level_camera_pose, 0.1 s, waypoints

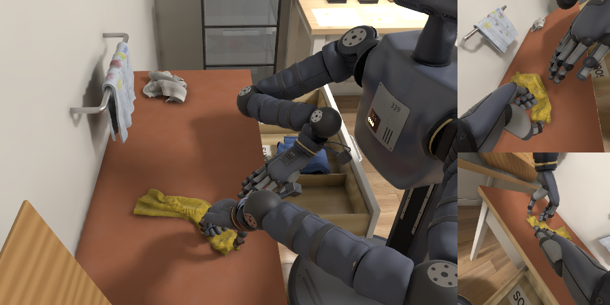R 130 776 765, -6 100 -4, -88 -7 -47, 29, tips 55 104 74, 27 144 97, 4 153 102, -18 145 97, -40 123 85. L 3 762 640, -4 100 4, 62 6 -78, 35, tips 15 -22 124, 21 -72 125, 4 -72 125, -12 -73 121, -28 -75 109. Base. Camera 1550, 0 63 77, 100 0 0
R533694441494600496412493453029t500500500i500500500m500500500r500500500l500500500 L501690410496600504562506422035t500500500i500500500m500500500r500500500l500500500 B500500500

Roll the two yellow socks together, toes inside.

R532694441494600497412493453029r500499501 L501690410496600506562507422034i500501500
